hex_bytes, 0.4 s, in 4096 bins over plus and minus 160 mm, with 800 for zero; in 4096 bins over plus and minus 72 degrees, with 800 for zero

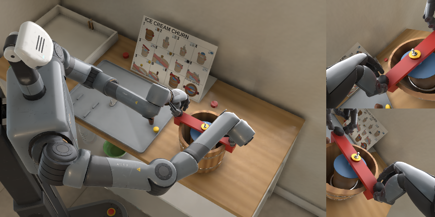R 247 1338 868, 0 100 0, 19 0 98, 29, tips 17 24 124, 26 69 125, 6 69 125, -13 40 67. L 40 1331 1005, 1 100 0, -65 1 -76, 29, tips 16 -23 124, 25 -68 124, 6 -68 124, -13 -40 66. Base. Camera 1572, -2 79 61, 100 2 0

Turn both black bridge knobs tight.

80A8098007F9804799E3680A8687E47FA7C37EF8007CA7E88027FD7D87FD7FD7FE8008017A0BA27FF8018027FD81D8068008288078008008008008007FF
